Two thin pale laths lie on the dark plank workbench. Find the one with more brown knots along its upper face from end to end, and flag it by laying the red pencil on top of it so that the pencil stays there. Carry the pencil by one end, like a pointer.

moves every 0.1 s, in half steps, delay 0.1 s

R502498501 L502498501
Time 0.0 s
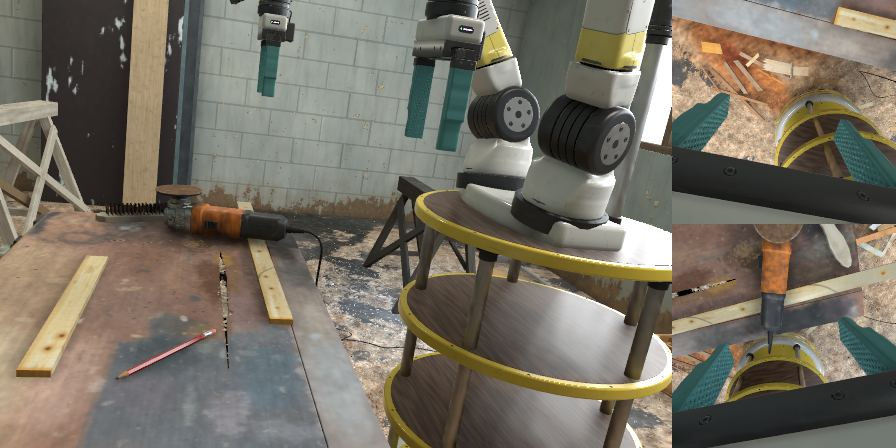C514 R465516562500600500480500598110e548426585 L534518442500600500479500598110e603416485

L494502501499498504500
L484506501498496509500
L474510498498492513500
L467514498496490519500
L462514497493488522500
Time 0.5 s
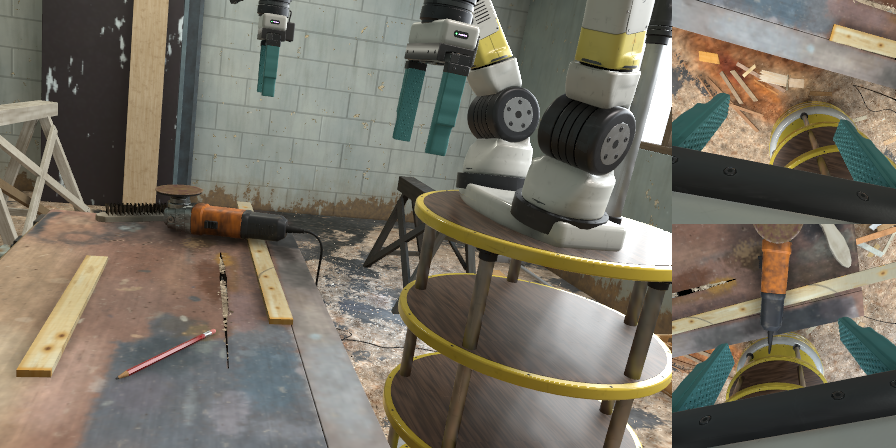C514 R465516562500600500480500598110e548426585 L529520442492600499475500597110e603416485

L460514497492486524500
L458516499492486524500
L463516500493488522500
L471514498494492518500
L478510499495494514500
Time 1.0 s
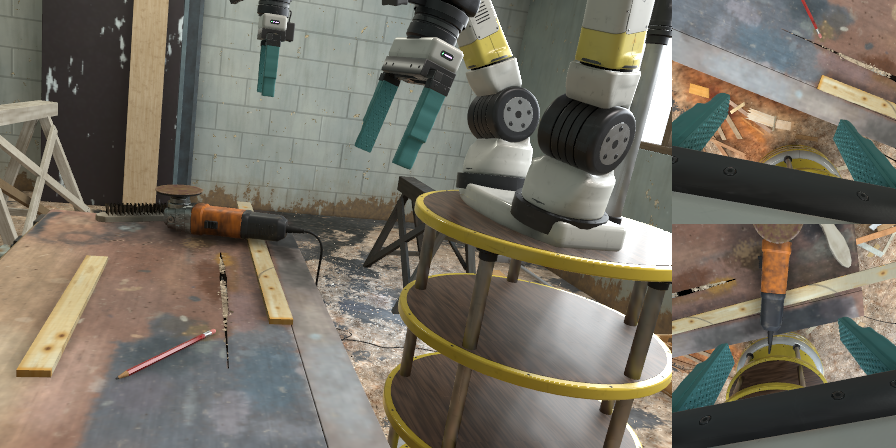C514 R465516562500600500480500598110e548426585 L518525441473596490464500593110e603416485

L487506500496496509500
hold
L502498501
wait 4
L504498501
hold
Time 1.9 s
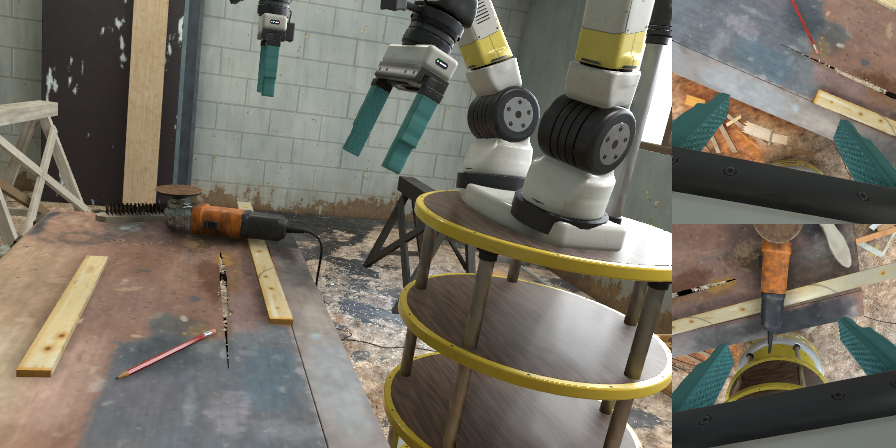C514 R465516562500600500480500598110e548426585 L515526441468594487462500592110e603416486

hold
L500500500500498500488
L486508499501496498500
L467518498501492496475
L450530497503488492500
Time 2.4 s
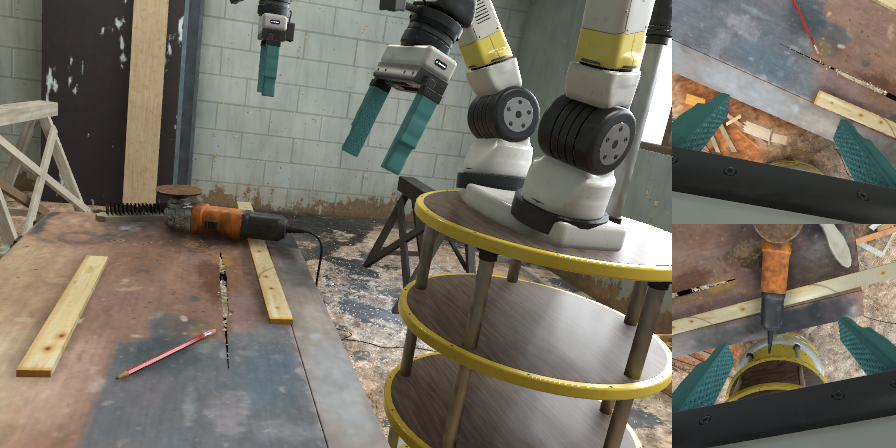C514 R466516562500600500480500598110e548426585 L514527440469594487460500592110e602416485

L436538495504482491479
L428546493504478491500
L426552492506476492488
L428558493507474490500
L429562495507474490488
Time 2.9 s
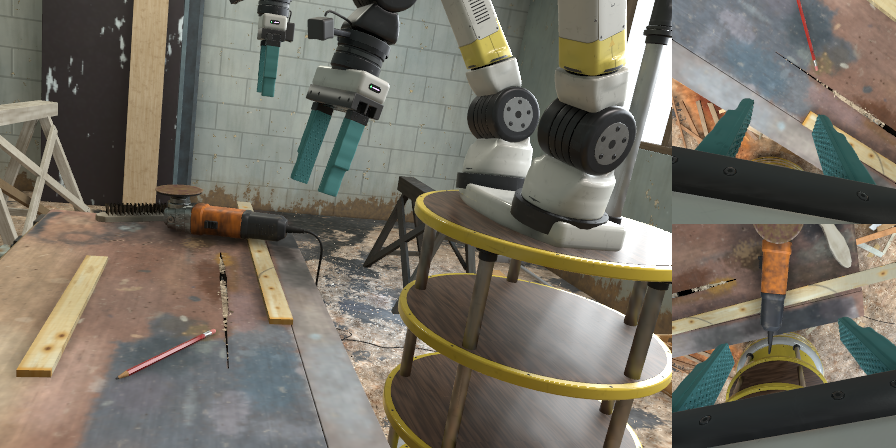C514 R465516562500600500480500598110e548426585 L496539438480597487444500583061e578425477

L432566494507474490500
L438570493509472492487
L444574495509472492500
L449580495509474492500
L455584497510476493500
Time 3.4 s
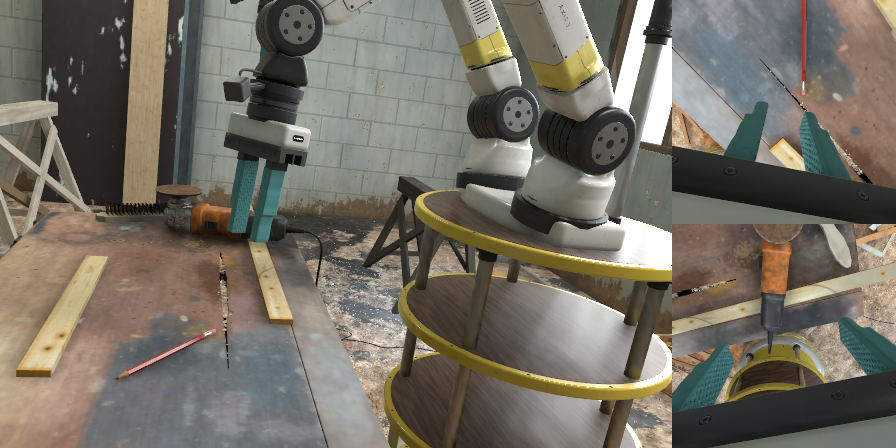C514 R465516562500600500480500598110e548426585 L477558437493599492425500566036e551444472

L464586498509476494500
L474582498508480496500
L484574498507484498500
L493560500503490500500
L496546502
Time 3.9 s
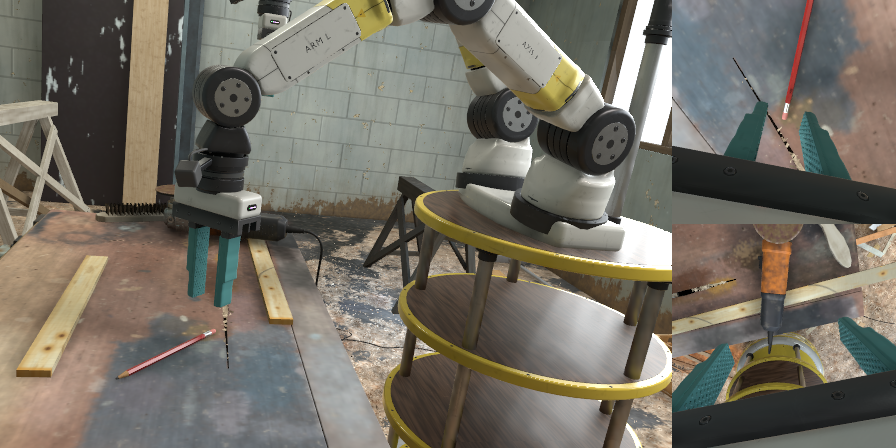C514 R465516562500600500480500598110e548426585 L468582435501600500413501549036e536467467

L499530502
L501518498
L503508500
hold
hold
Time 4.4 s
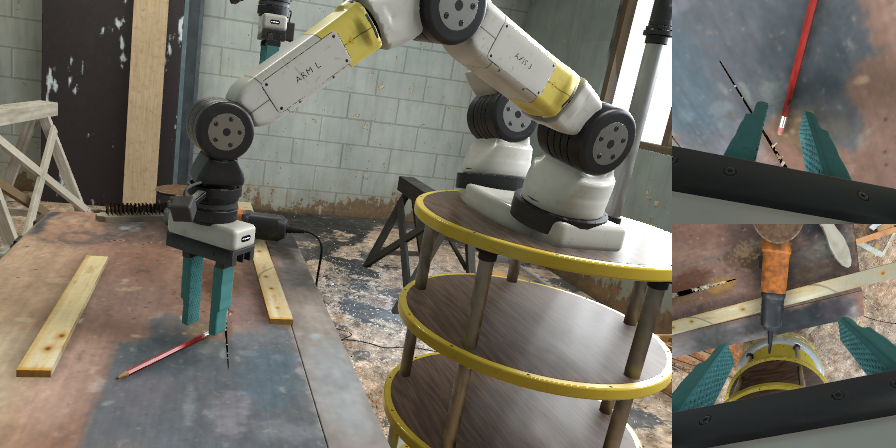C514 R465516562500600500480500598110e548426585 L467590435501600500412501547036e534472466

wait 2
L502500501
L502504501
L502508501502500501500
L502508501
L502508501
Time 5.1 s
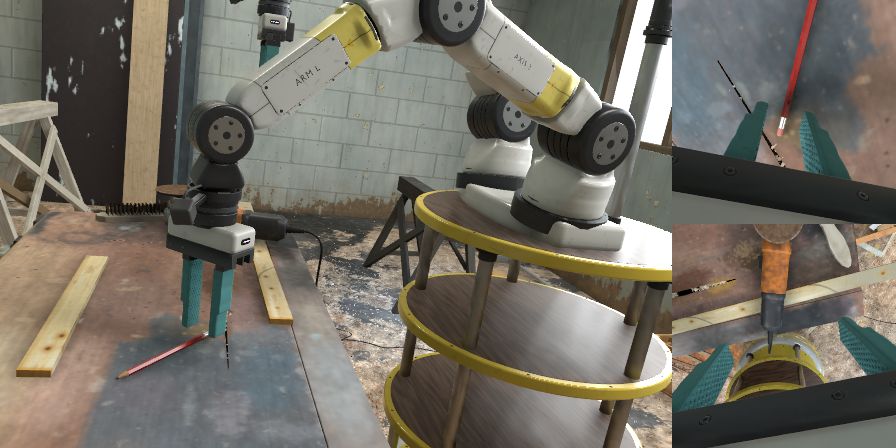C514 R465516562500600500480500598110e548426585 L467591436500600500412500547036e534473466

L502508501
L502510501
L502510501
L502508501
L502506501
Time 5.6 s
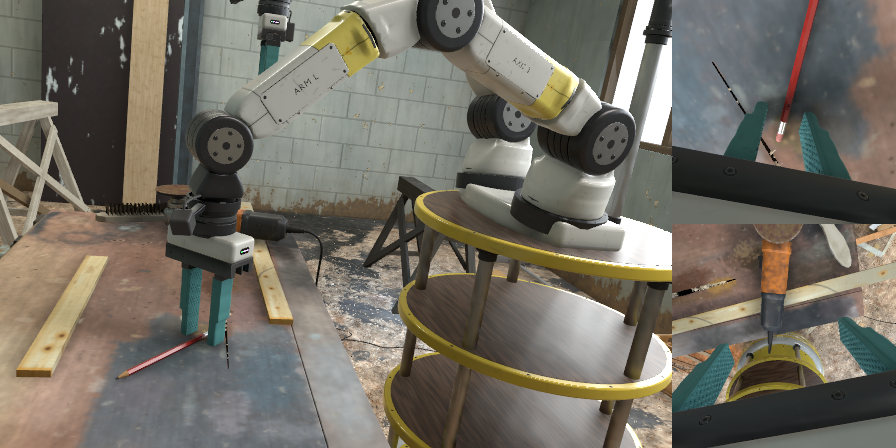C514 R465516562500600500480500598110e548426585 L467594436500600500412500547036e533475466

L502506501
L502510501
L502498501
hold
hold
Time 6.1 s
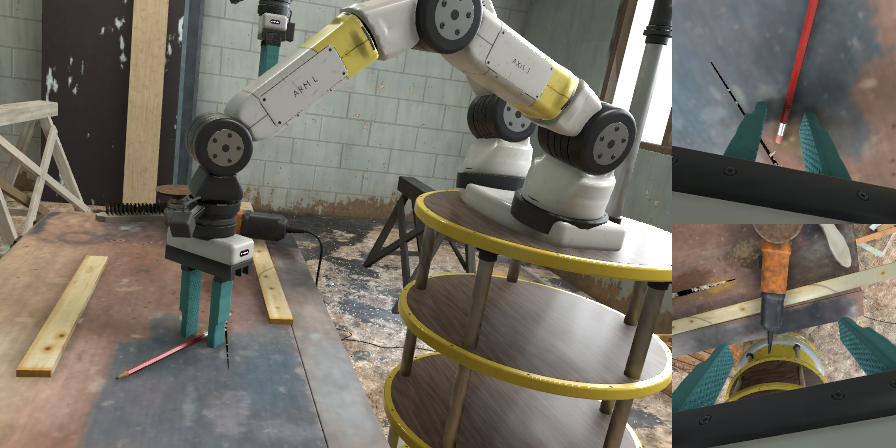C514 R465516562500600500480500598110e548426585 L467595436500600500412500547036e533475466

hold
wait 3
L504498501500500500464
hold
hold
hold
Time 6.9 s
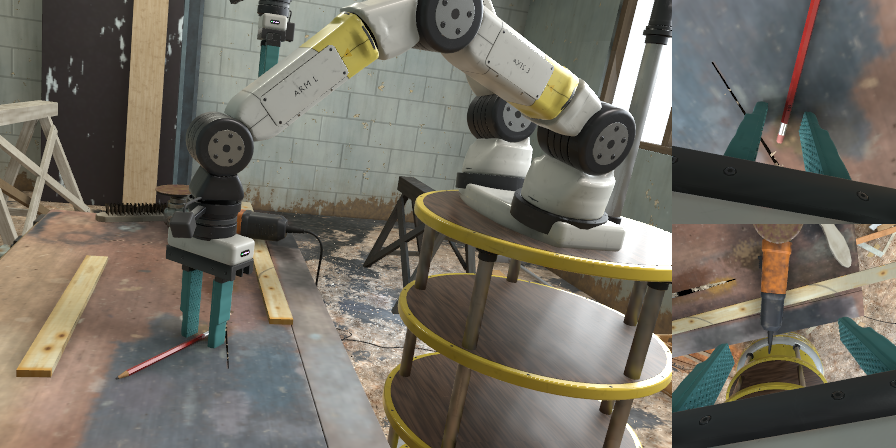C514 R465516562500600500480500598110e548426585 L467595436500600500412500547036e533475466

hold
hold
hold
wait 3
L502482504
L503466512500498500500
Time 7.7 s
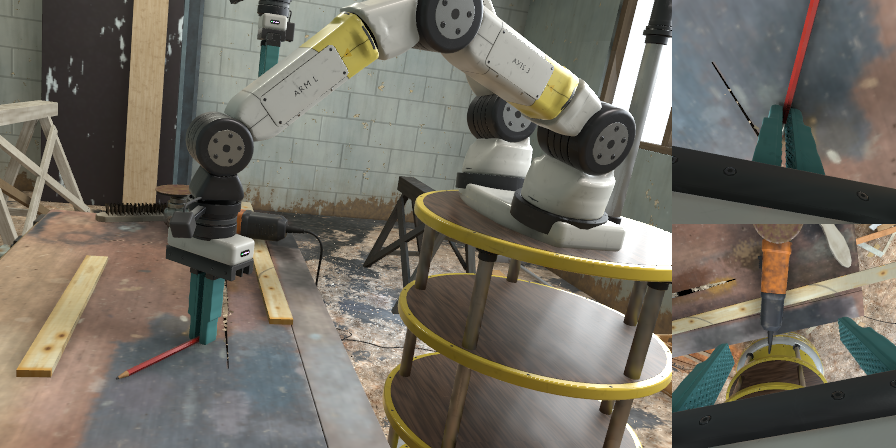C514 R465516562500600500480500598110e548426585 L467595436500600500412500547007e533475466

L511456533500488500500
L517454555500480500500
L521458576500474500500
L523466590500470500500
L525476594498466499500
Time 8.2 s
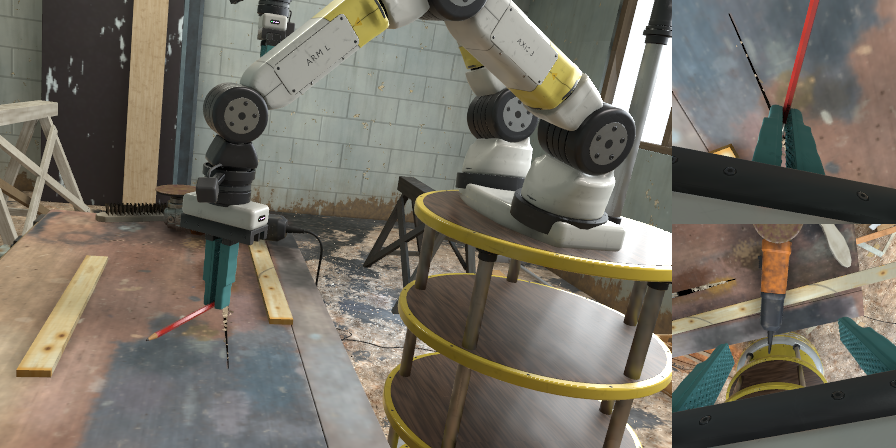C514 R465516562500600500480500598110e548426585 L470584447499600500406499535007e536462473

L527486595498466499500
L527494595500466500500
L527498595500466500500
L527504595501466498500
L527512595501468498500
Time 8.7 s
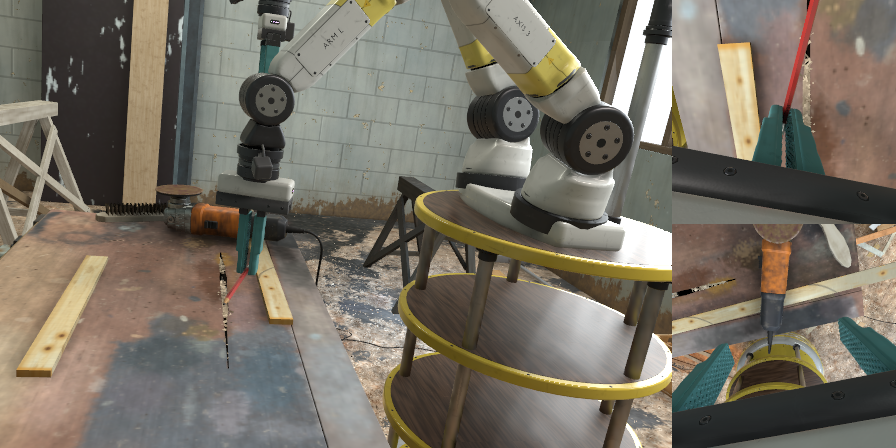C514 R465516562500600500480500598110e548426585 L477581473499600499400499502007e538451492

L524520585500472500500
L520524570500478500500
L516528549500486500500
L512530534500492500500
L507524520
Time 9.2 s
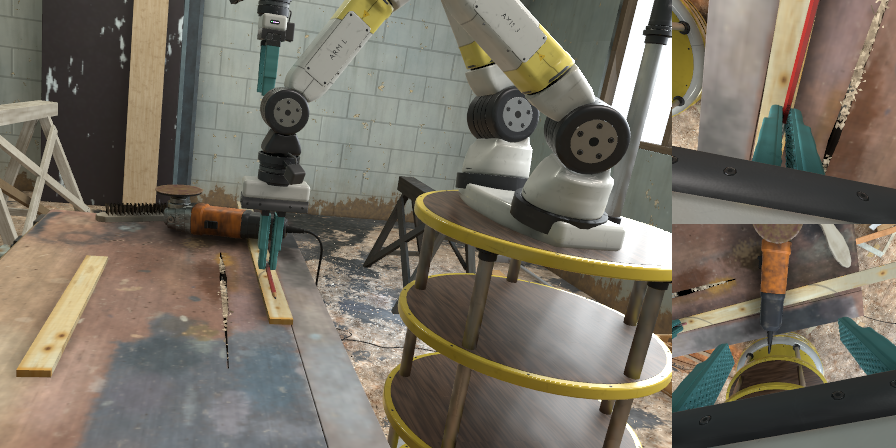C514 R465516562500600500480500598110e548426585 L482587494500600499402500479007e536450506

L503516510
hold
hold
L501498498
hold
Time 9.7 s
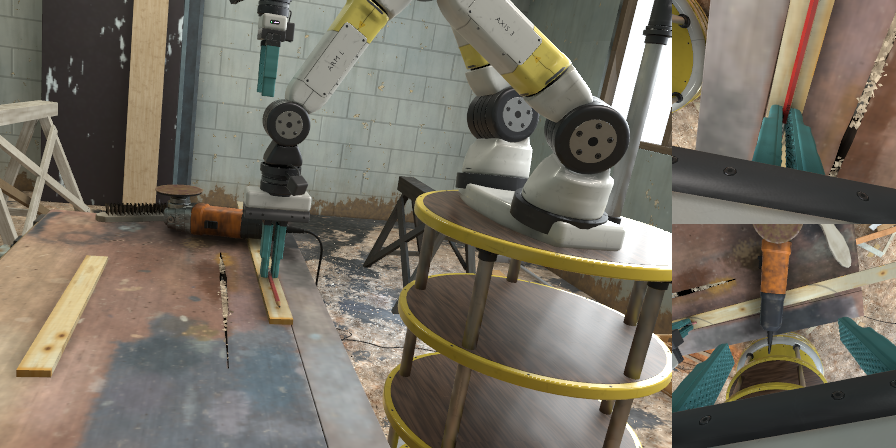C514 R465516562500600500480500598110e548426585 L483591497500600500403500477007e535452508

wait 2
L503500500
L503504500502498501500
L502506501
L502506501
L501506498
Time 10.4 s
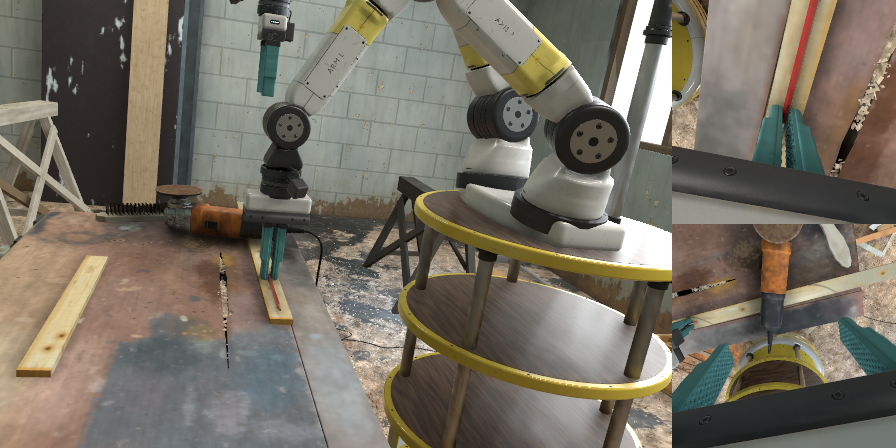C514 R465516562500600500480500598110e548426585 L483592497500600500403500477007e534453507

L501506498
L503498500
hold
L501500498
hold
hold
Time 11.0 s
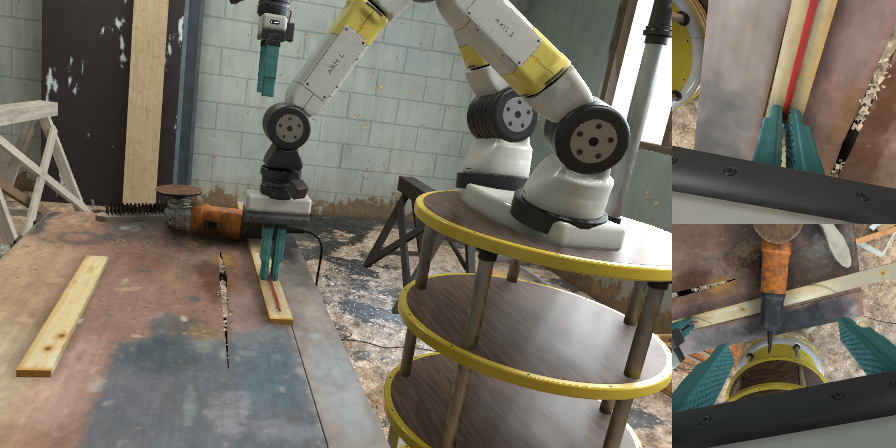C514 R465516562500600500480500598110e548426585 L483593497500600500403500476007e534453507

hold
L501498498
L501498498500500500523
hold
hold
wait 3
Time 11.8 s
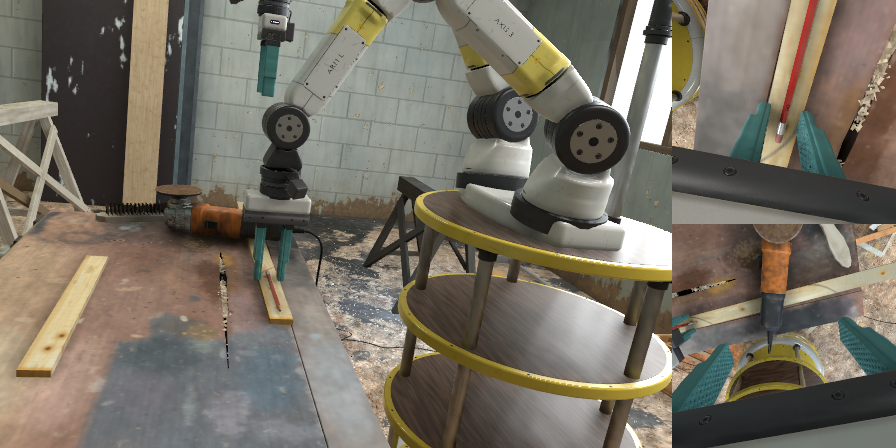C514 R465516562500600500480500598110e548426585 L483592497500600500403500476030e534453507

L503496500
L503480500
L502460501
L502438501
L503418500500500500540
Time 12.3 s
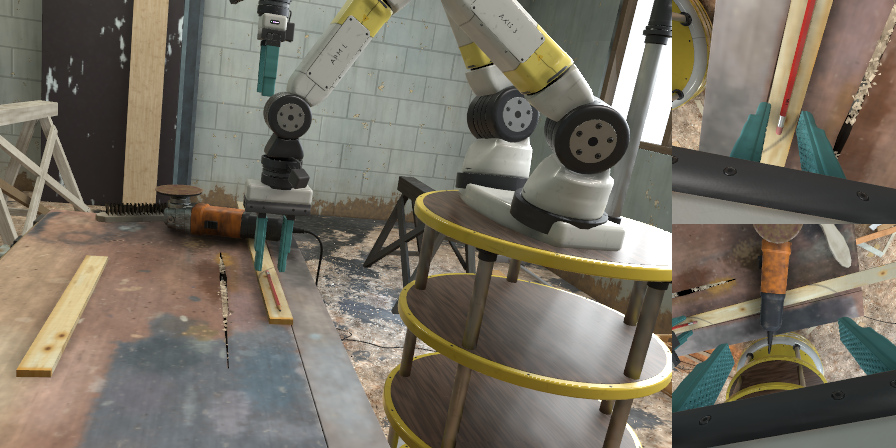C514 R465516562500600500480500598110e548426585 L483586497500600500403500476030e536450508

L503404500500500500540
L503400500500500500540
L502410501500500500540
L503424500498500499540
L503446500498500499540
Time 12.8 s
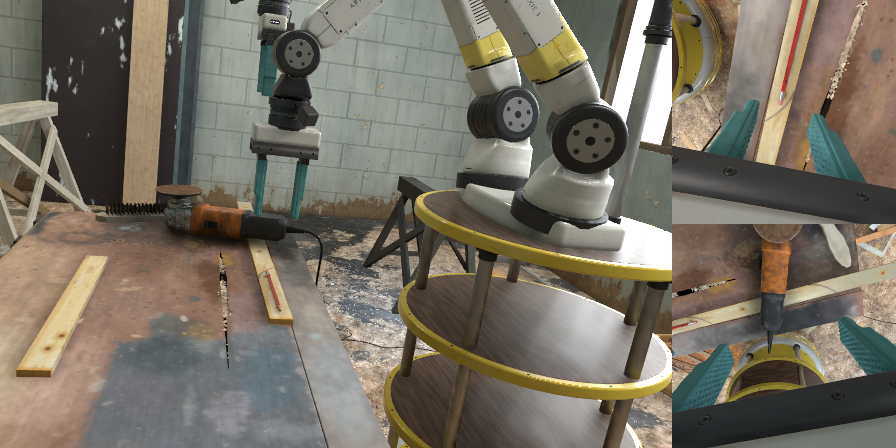C514 R465516562500600500480500598110e548426585 L483561497499600500403499476063e549436509

L501466498500500500540
L501484498
hold
hold
hold
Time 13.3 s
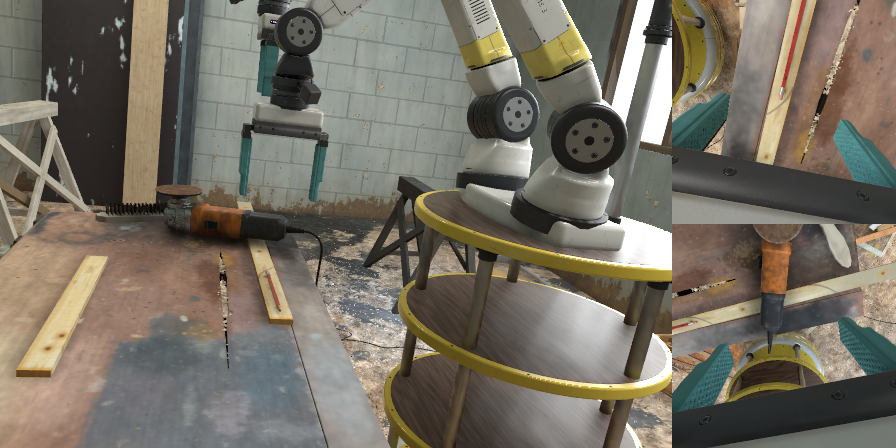C514 R465516562500600500480500598110e548426585 L483555497499600500403499476110e553433509

hold
hold
hold
hold
hold
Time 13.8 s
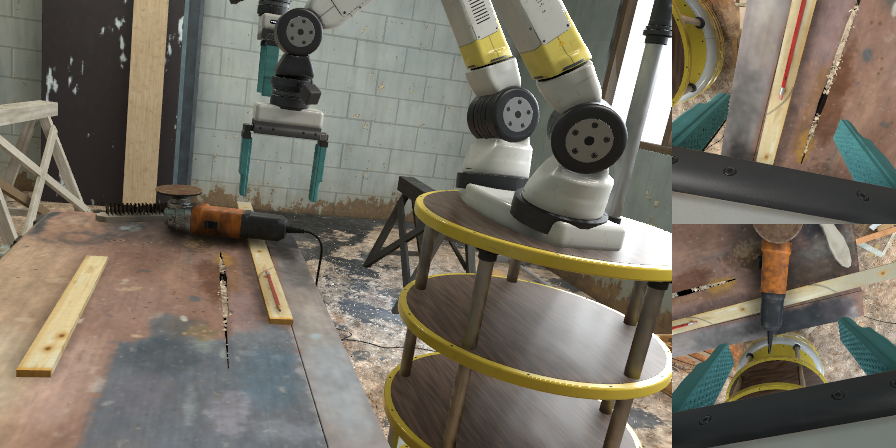C514 R465516562500600500480500598110e548426585 L483555497499600500403499476110e553433509

hold
hold
hold
hold
hold
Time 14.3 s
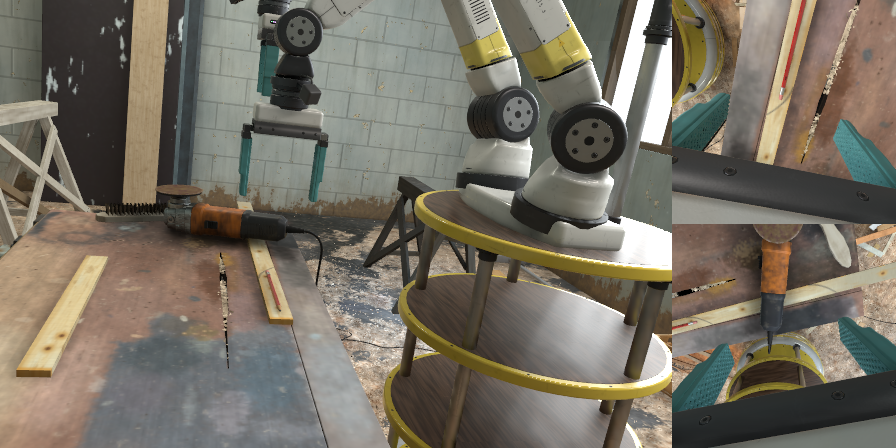C514 R465516562500600500480500598110e548426585 L483555497499600500403499476110e553433509

done
